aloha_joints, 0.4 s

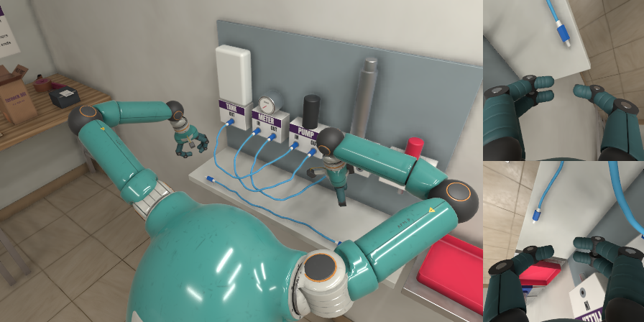R joints 116 61 -68 121 93 -101 58, 440 -133 180, 28 -15 -95, 86 48 18, 26, tips 0 -22 129, 12 21 130, -12 21 130. L joints 41 122 -32 113 110 -54 -14, 437 466 114, 31 -1 -95, -80 54 -26, 26, tips 0 22 129, 12 -21 131, -12 -21 130. Torso joints 432. Base. Camera -338 -351 902, 63 48 -60, 58 -82 -5
[0.720, 2.133, -0.567, 1.980, 1.914, -0.936, -0.241, 0.20, 0.000, 0.022, 0.129, 0.012, -0.021, 0.131, -0.012, -0.021, 0.130, 2.023, 1.066, -1.191, 2.119, 1.621, -1.762, 1.006, 0.20, 0.000, -0.022, 0.129, 0.012, 0.021, 0.130, -0.012, 0.021, 0.130, 0.432, 0.000, 0.000, 0.000]

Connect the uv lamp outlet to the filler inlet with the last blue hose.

[0.626, 1.900, -0.385, 2.052, 1.607, -1.209, 0.284, 0.20, 0.000, 0.022, 0.130, 0.012, -0.021, 0.130, -0.012, -0.021, 0.131, 1.897, 1.079, -1.262, 2.134, 1.590, -1.742, 1.254, 0.20, 0.000, -0.022, 0.130, 0.012, 0.022, 0.130, -0.012, 0.021, 0.130, 0.432, 0.000, 0.000, 0.000]
